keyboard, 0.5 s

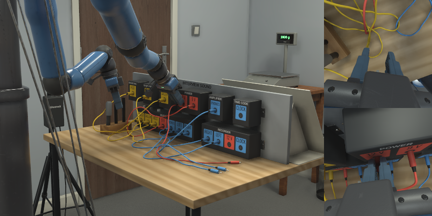R 72 325 1851, 50 77 40, 63 0 -77, 10. L -182 346 1877, 26 96 3, 11 0 -99, 34. Base. Camera 500, 0 19 98, 100 0 0

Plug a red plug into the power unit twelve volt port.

R> a11 f2 s8 j1 x10 B 1 0 0.0
